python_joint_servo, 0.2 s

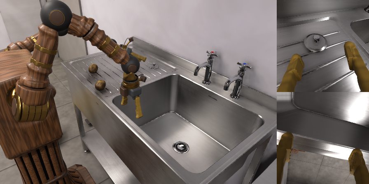R joints 159 0 -18 115 9 -44 -24, 399 -336 334, 0 0 -100, 0 -100 0, 100. L joints 116 8 36 65 -10 -1 -5, 740 40 345, 74 -47 -47, -31 -87 38, 75. Torso joints 299. Camera -10 -939 889, 50 68 -54, 80 -60 0
right.servo_j([2.767, 0.006, -0.313, 2.002, 0.164, -0.772, -0.411])
right.gripper.move(0.100)
left.servo_j([2.017, 0.139, 0.627, 1.130, -0.178, -0.018, -0.087])
left.gripper.move(0.075)
torso.move(0.299)

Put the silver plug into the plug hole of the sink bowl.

left.servo_j([1.970, 0.159, 0.690, 1.123, -0.106, 0.071, -0.022])
left.gripper.move(0.078)
